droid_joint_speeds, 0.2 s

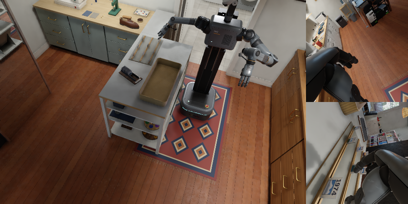R joints -66 -4 67 108 103 -50 -103, -118 -637 99, 1 -58 -81, 99 -13 11, 36, tips 16 10 124, 27 82 125, 6 43 75, -13 40 66. L joints 45 60 -23 124 54 -96 52, 570 207 380, 0 0 -100, -100 0 0, 96, tips 17 13 122, 29 -106 123, 6 -107 125, -18 -107 121. Torso joints 734. Base. Camera 1910 -186 1583, -59 -13 -79, -29 96 6

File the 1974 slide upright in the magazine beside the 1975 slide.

[0.00, 0.01, -0.04, -0.18, 0.14, 0.00, -0.24, 0.63, 0.000, 0.000, 0.000, 0.000, 0.000, 0.000, 0.000, 0.000, 0.000, 0.000, 0.000, 0.000, -0.02, 0.01, 0.00, 0.01, 0.00, 0.01, 0.00, 0.00, 0.000, 0.000, 0.000, 0.000, 0.000, 0.000, 0.000, 0.000, 0.000, 0.000, 0.000, 0.000, 0.004, 0.000, 0.000, 0.00]
